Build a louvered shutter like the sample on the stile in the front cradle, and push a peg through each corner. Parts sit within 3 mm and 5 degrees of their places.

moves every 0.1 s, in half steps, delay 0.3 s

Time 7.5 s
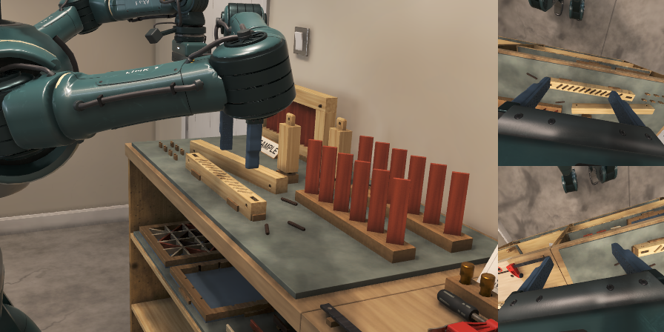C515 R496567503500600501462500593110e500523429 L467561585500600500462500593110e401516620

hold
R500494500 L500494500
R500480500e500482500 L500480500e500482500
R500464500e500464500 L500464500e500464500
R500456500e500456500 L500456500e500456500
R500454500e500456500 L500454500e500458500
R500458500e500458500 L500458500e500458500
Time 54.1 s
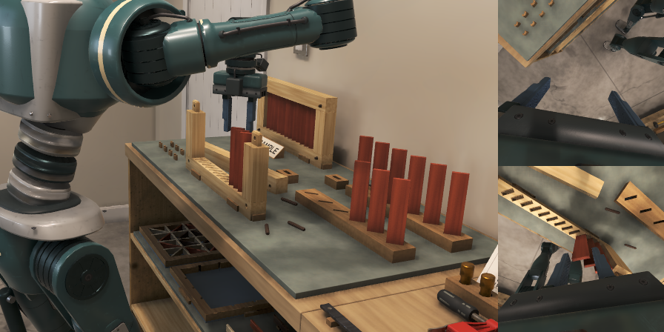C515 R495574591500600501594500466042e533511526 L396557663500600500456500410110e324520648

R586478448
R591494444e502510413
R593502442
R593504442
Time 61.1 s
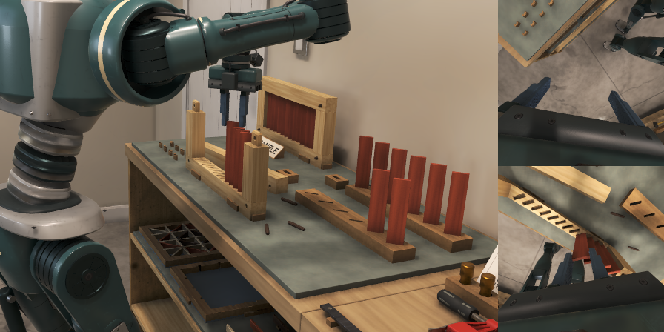C515 R492575597500600500594500467031e531511533 L396556663500600500456500410110e324520648

hold
R500502500500500500511
hold
R500500500
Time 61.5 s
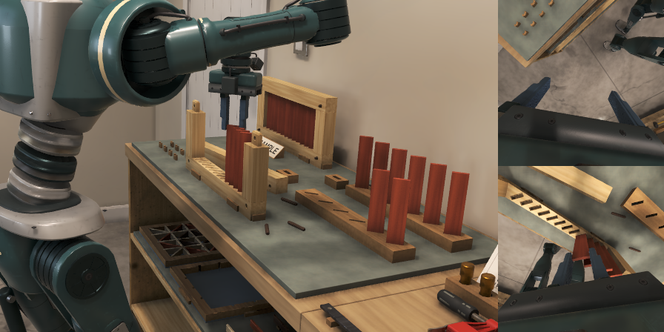C515 R492576597500600500594500467031e531511534 L396556662500600500456500410110e324520648

hold
hold
hold
R502474498
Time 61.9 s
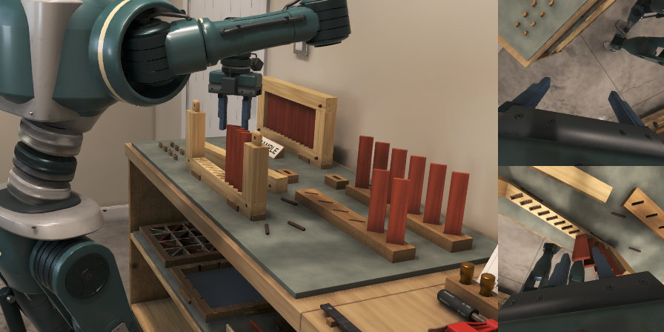C515 R492577597500600500594500467042e531511534 L396557663500600500455500410110e324520648

R509452495
R532450474
R559460452
R573476440
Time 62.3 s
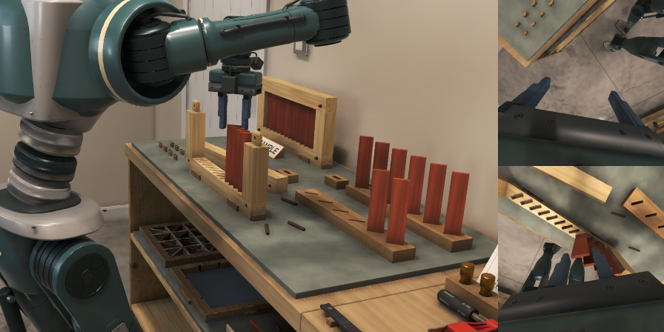C515 R492573597500600500594500467042e531509532 L396557663500600500455500410110e324520648

R580488436500500500503e509508406
R580498435e503512408
R580502435500500500503e498518411
R582504435
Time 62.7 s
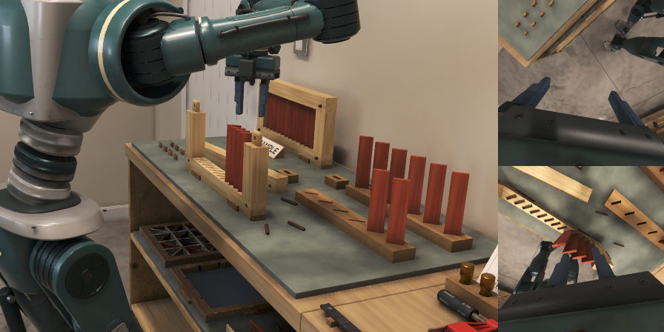C515 R506565586500600501594501467042e534509514 L396556662500600500455500410110e324520648

R582504435
R580506435
R580508435498502498503
R580508433
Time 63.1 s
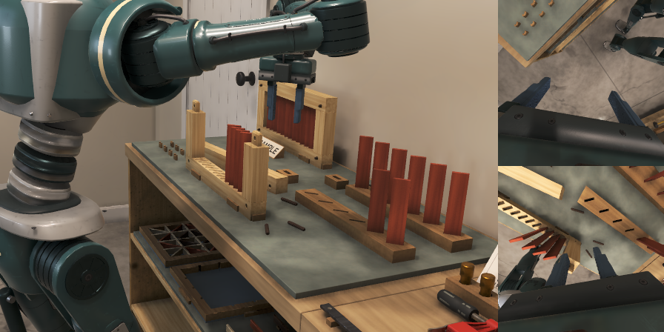C515 R524566572499600501594501467045e533514495 L396556662500600500456500410110e324520648

R578508434500500500500
R578510434
R578512436
R576520436
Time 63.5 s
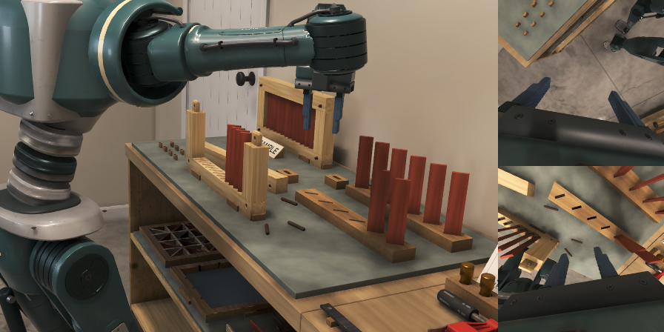C515 R542567557500600501594500466048e529519481 L396556663500600500456500410110e324520648

R569526439
R553532455
R532532474
R514520490
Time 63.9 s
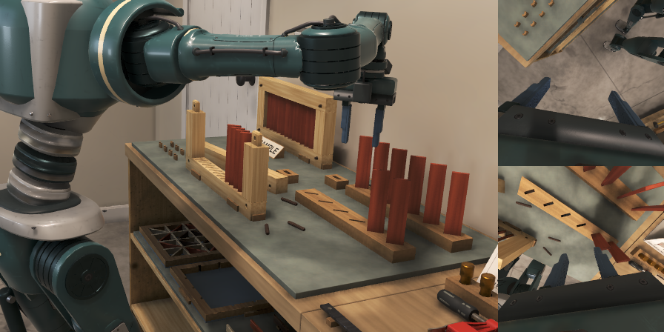C515 R559571543499600501594501466048e526523474 L396557663500600500456500410110e324520648

hold
hold
hold
R500500500
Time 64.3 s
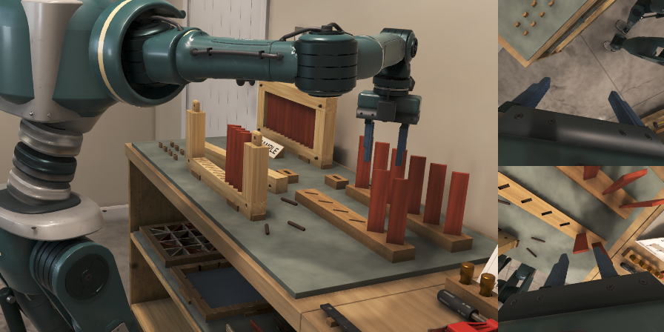C515 R565576538500600501594501466048e526524473 L396556663500600500456500410110e324520648

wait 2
R500512500500500498497
R498526502498500498494
R498530502
R500524500
